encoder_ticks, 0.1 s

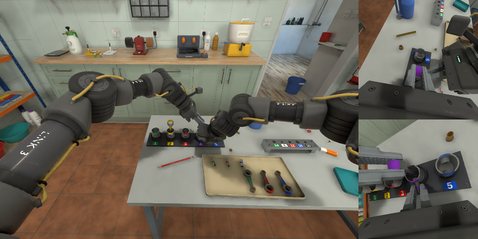R joints 95 19 -107 92 -48 -17 -21, 649 -58 868, 47 30 -83, 9 -95 -29, 11. L joints 97 2 -113 51 -36 38 75, 691 -52 931, 5 -64 -77, -100 -8 0, 14. Torso joints 662. Base. Camera 137 7 1371, 79 7 -61, 8 -100 0
3131,2266,828,3098,1505,1851,1807,11,3156,2075,765,2624,1641,2483,2899,14,662,0,0,2048

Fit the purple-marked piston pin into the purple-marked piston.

3128,2268,830,3104,1506,1838,1819,6,3156,2075,765,2624,1641,2481,2899,9,662,0,0,2048
